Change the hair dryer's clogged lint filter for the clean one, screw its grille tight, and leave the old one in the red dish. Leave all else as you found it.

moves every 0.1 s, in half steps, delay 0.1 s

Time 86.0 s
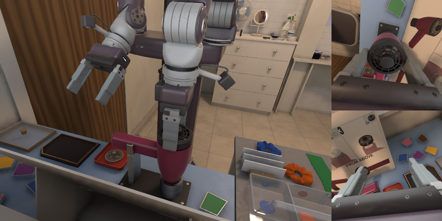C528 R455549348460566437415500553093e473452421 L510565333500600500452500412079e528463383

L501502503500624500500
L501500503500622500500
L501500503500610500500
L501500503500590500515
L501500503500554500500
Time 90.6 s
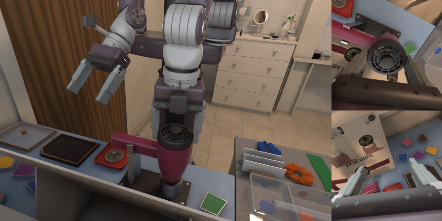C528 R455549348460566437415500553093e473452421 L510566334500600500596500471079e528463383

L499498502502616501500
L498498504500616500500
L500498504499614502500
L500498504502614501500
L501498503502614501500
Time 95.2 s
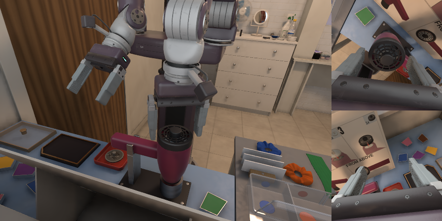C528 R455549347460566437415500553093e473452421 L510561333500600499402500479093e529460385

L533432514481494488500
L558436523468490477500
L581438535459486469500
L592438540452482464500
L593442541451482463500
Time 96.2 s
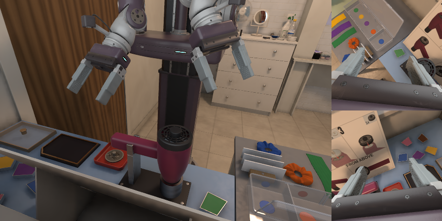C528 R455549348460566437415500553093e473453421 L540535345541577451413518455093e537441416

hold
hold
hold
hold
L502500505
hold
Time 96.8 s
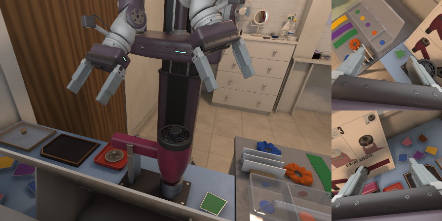C528 R455549348460566437415500553093e473453421 L541536346542577452413518454093e537441415

hold
hold
hold
hold
hold
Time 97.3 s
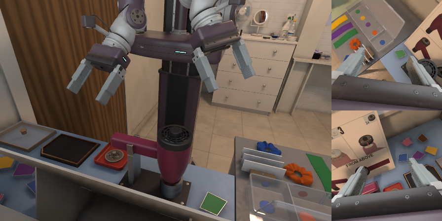C528 R455549348460566437415500553093e473453421 L541536346542577452413518454093e537441416

hold
hold
hold
hold
hold
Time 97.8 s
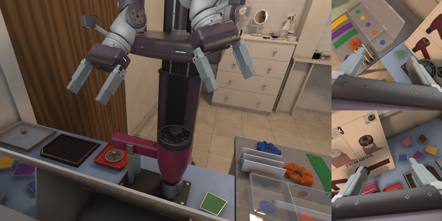C528 R455549348460566437415500553093e473453421 L541536346542577452413518454093e537441416

done
